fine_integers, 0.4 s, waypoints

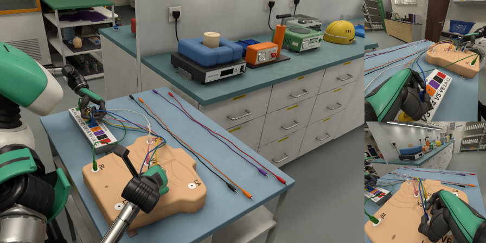R 374 -236 930, -12 68 -73, 99 17 0, 7, tips 18 32 106, 18 63 108, 7 44 72, -10 40 66, -21 39 59. L 394 176 896, -38 -56 -74, -82 57 -1, 4, tips 18 -33 106, 18 -61 107, 6 -44 73, -10 -40 64, -21 -39 58. Base. Camera 95 -792 1523, 51 68 -53, 82 -57 5
37386,-23609,93022,-16011,-18998,-6347,652,1761,3177,10628,1778,6258,10770,663,4399,7207,-968,4021,6562,-2136,3922,5898,39404,17632,89647,11266,-21776,4534,412,1824,-3307,10634,1832,-6075,10733,630,-4364,7299,-985,-4020,6386,-2110,-3943,5764,0,0,0

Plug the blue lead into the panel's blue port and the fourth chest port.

37440,-23613,92864,-16014,-18982,-6327,669,1755,3119,10696,1787,6228,10762,663,4399,7388,-973,4017,6589,-2118,3925,5917,39998,18544,90698,11253,-21746,4509,588,1698,-3196,10633,1770,-6187,10791,625,-4371,7356,-985,-4026,6624,-2071,-3951,5892,-1,-11,-5
